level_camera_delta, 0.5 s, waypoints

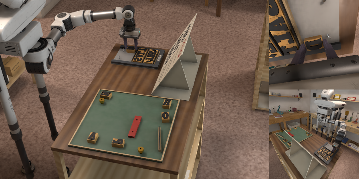R -77 1191 1937, 1 100 0, -96 1 29, 49. Base. Camera 1226, -3 61 79, 100 5 0

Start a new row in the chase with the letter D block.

R501502501501500500515 B500500500
